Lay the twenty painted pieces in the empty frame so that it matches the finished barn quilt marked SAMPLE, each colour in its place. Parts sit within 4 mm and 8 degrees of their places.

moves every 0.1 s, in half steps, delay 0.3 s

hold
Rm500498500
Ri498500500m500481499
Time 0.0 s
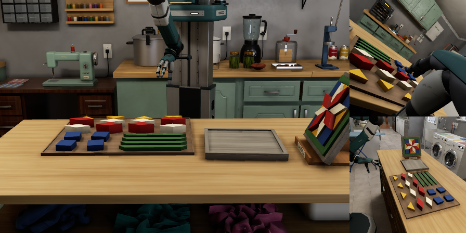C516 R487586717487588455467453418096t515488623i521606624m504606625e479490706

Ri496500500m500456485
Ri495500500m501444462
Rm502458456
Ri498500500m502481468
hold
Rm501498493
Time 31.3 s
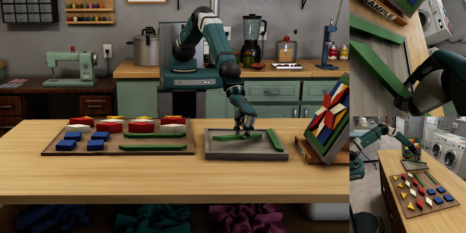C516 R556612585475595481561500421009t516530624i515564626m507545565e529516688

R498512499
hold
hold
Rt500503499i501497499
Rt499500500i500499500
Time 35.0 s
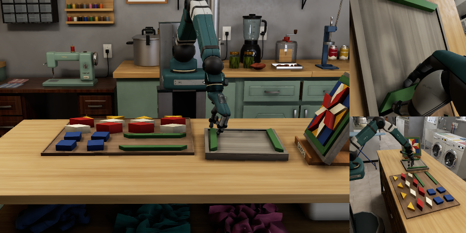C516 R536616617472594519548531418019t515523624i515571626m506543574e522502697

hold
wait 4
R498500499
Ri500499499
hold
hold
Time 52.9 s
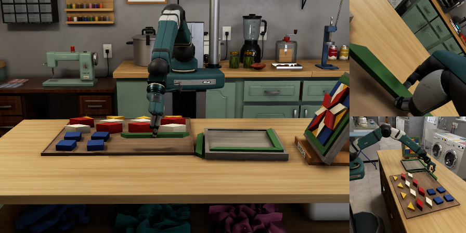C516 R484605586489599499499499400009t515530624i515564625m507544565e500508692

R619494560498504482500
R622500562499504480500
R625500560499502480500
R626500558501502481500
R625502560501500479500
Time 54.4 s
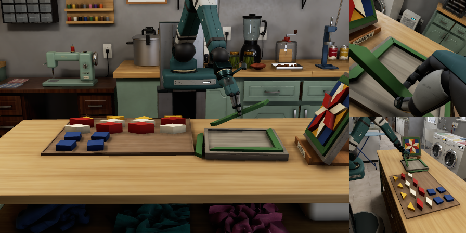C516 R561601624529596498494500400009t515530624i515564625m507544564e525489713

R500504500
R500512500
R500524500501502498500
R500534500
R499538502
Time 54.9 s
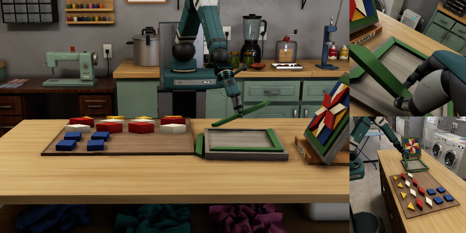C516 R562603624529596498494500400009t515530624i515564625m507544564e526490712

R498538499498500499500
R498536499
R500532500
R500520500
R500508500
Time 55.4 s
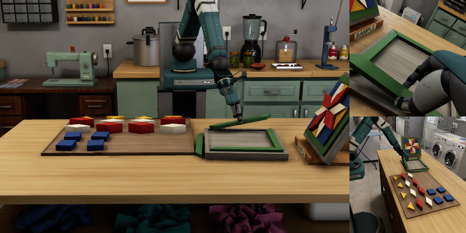C516 R562611624530595498493500400009t515530624i515564625m507544564e527493707

R499504496
R499502491
R498504493
R499506497
R499504502
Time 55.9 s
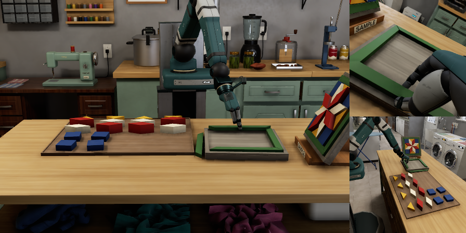C516 R562616624530595498493500400009t515530624i515564625m507544564e528497704

R501504504
R501504504
hold
hold
Rt501504500i501494499
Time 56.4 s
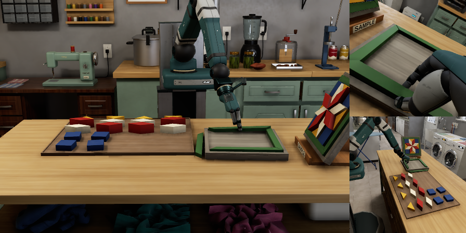C516 R562616623530595497493500400008t515531624i515564625m507544564e528497704

Rt500501500i500498500
Rt500499500i500501500
Rt500496500i500503500
Rt500494500i500504499
hold
hold
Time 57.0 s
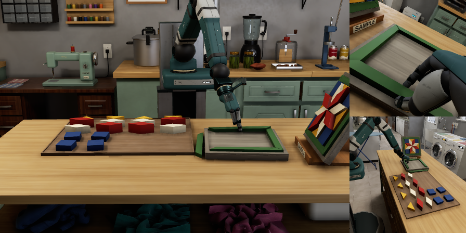C516 R562617624530595497493500400009t515532624i515567626m507544564e528497704

Rt499495500
hold
Rt499495501
hold
hold
R497492497499500502500t499496501
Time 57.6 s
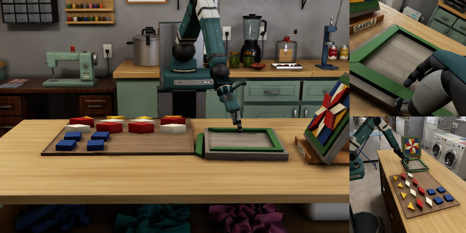C516 R562617624530595497493500400015t515527623i515570625m507544564e528497704

R489484490
R472476464494500504500t500499500m500499502
R454474441491500507500m500499505
R441482423488500509500t501501500m500499507
R433490414486500510500m499500506
R430496411485500512500i500499500m500500502
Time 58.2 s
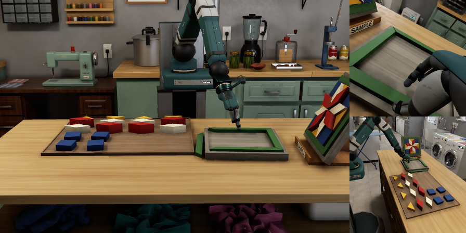C516 R559613620529596496493498400019t514523624i515570625m507544565e527496704

R430498411487500512500m500500502
R430500411486500514500m500500502
R428500410486498514500
R428502410486498514500m500501502
R430502411486498516500
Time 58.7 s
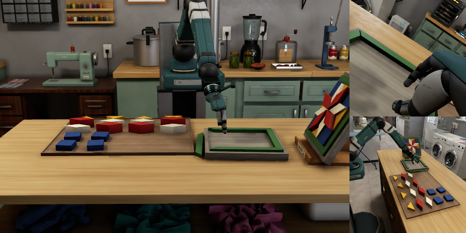C516 R542611597519597485494486401017t515524624i515570625m507543572e520503696

R435510417486498514500
R440518425489498513500
R454530441490498511500
R468540459493498508500
R485540484494500504500
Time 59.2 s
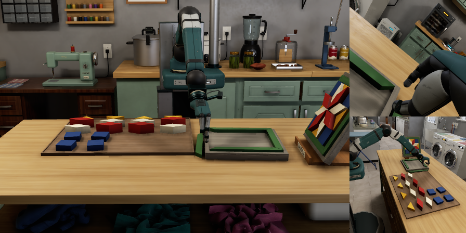C516 R524612572506596474498474403017t515524624i515570625m507544574e514517685

R500532506
R512518530498498499500
R519506547500496500500
R518502562t500499500
R515502569
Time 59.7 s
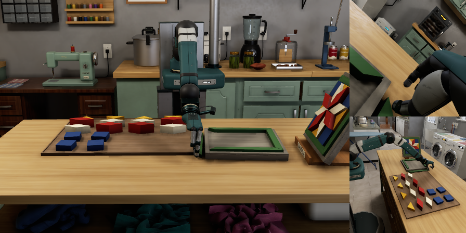C516 R517621564501595469501469405017t515524624i515570625m507544574e512528680

R511502574500498500500
R509502576502498501500t503497501
R509502576502498501500
R509502576
R509502576t504496501
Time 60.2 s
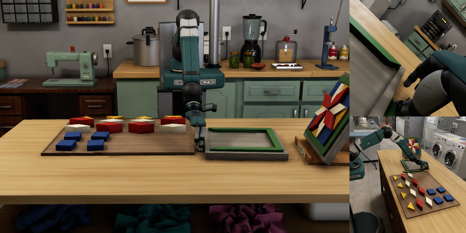C516 R520621580501595468504468405016t513525624i515570625m507544574e513517685

R507502575
R505502574502498501500
R506502572t503497500
R505502563
R506502549
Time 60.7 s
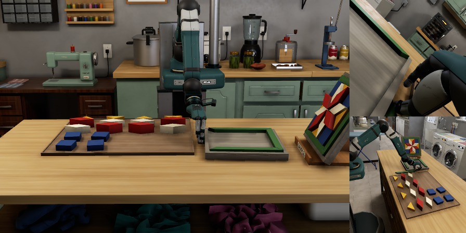C516 R522621600502595468505468405018t515524625i515570625m507544574e514507692

R504502529501500498500
R502504513
R501502504
Rt502498501
hold
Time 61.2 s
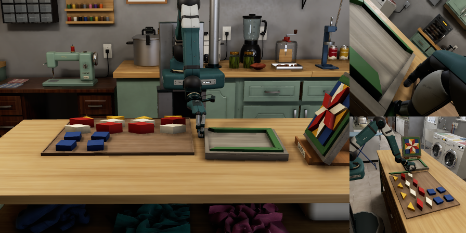C516 R523621616502595469506469405018t515524624i515570625m507544574e514501697

R500502500
hold
R499498496
R499490496t502497500
R499474508504504495500t502497500
R498462529510510489500t500499500
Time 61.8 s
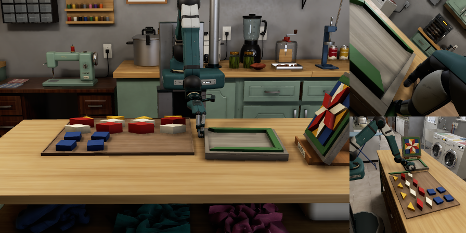C516 R523621616502595469506469405018t515524625i515570625m507544574e514501697

R495462562518518479500t499501500
R495472590528528470500
R496486605534536465500
R495496609536540466500
R495502609535542468500t499501499
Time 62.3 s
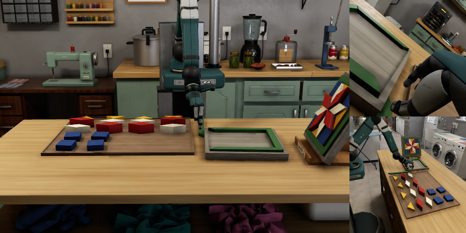C516 R523613628513597481489482402019t516522625i515570625m507544574e513490709

R497506607534542470500
R496514599532540476500t499501500
R497524584528536481500
R500534558519524488500
R508538531511510493500
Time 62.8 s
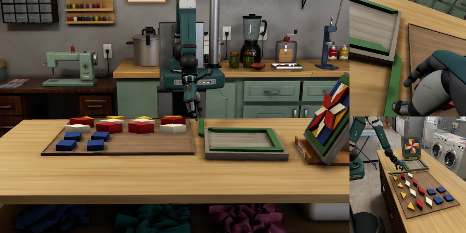C516 R523613655536593499456516411018t515524624i515570625m507544574e512482721

R523528513505498498500
R538514505503490499500
R551504501500484500500
R557500495500482500500
R559500490500484500500
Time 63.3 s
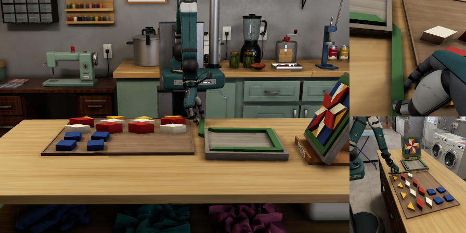C516 R528621667544590506449531420018t515524625i515570625m507544574e514484719

R558500487500486500500
R553498483500488500500
R542500483500490500500
R528500489500494500500
R515498495
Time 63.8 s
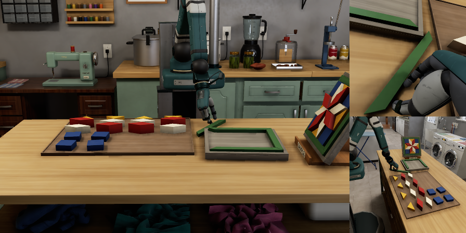C516 R541621665542590512460531414018t515524625i515570625m507544574e519485718

hold
R503500499
R501500498500500500500
R500500500
hold
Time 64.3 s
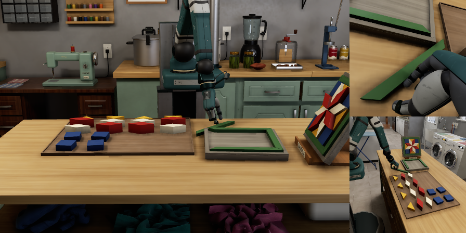C516 R546621663542590514463531412018t515524625i515570625m507544574e522486717

R499494502
R497488501503504499500
R494478498512516496500
R493472491525530494500
R493476485541548494500
R494484481550564497500
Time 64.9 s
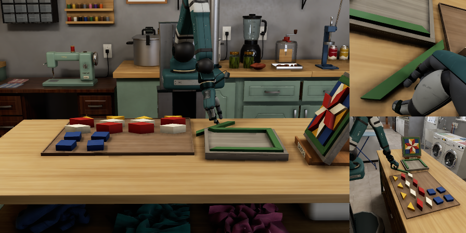C516 R546620663542589514462532413018t515524625i515570625m507544574e521485718

R492492480555572501500
R490496481556574510500
R492500482556576516500
R494500481553576524500
R496500482552572532500
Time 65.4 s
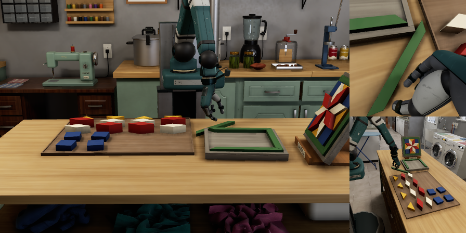C516 R544614659555580523428560465018t515524625i515570625m507544574e521488713

R496500482550568539500
R498500482547564547500
R500500483542556549500
R498502487531538539500
R499502491520522526500
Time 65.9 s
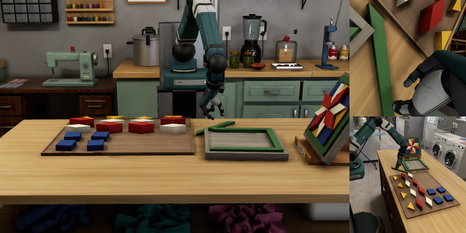C516 R542614654547584525417533546018t515524625i515570625m507544574e526504696

R499502496510510512500
hold
R500502500500500500500
hold
R499502497
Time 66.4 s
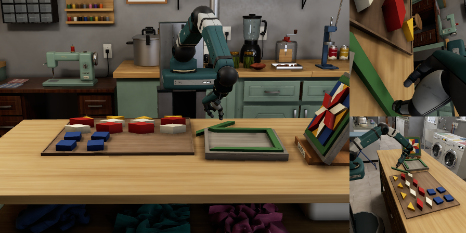C516 R541614652531589533428500570018t515524625i515570625m507544574e529516689

R495510490500502500500
R492520482499504502500
R489530479499504502500
R490536479498504499500
R494530487
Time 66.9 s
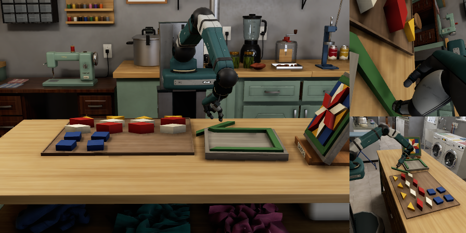C516 R541616650532589532430499571018t515524625i515570625m507544574e529518687

R499518496
R500506500
hold
hold
R500500500
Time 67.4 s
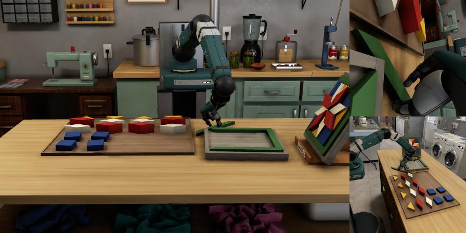C516 R539623647532590531431500572018t515524625i515570625m507544574e528524684

Rt500505500i500496500
hold
Rt500506500i500496500
Rt500505500i500496500
Rt500505500i500496500
Rt500501500i500499500
Rt501505498i501496499m500500499
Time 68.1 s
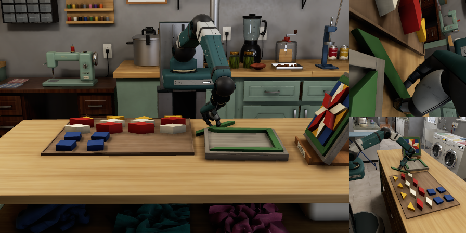C516 R539623647532590531431500572010t515530625i515566625m507544574e528524684

Rt501507498i501494498m500500497
Rt501508498i501492498
Rm500500497
Rm500500497
Rm500500497
hold
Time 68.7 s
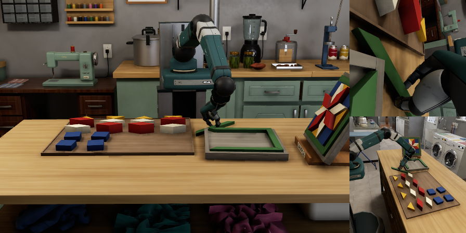C516 R539623647532590531431500572008t515531624i515565625m507544572e528524684

R500498500m500500497
R500490500
R500476500
R500456500m500500497
R500440500
R496428499499500497500
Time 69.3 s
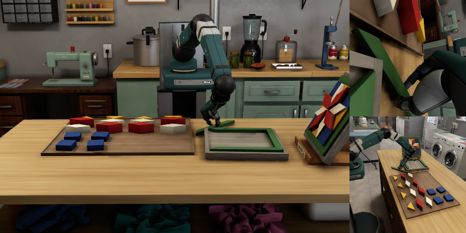C516 R539621647532590531431500572008t515531624i515564625m507544567e528523684

R489422496496498494500
R471418485489492483500
R451418471479484469500
R426432458468472459500
R408452448456460456500
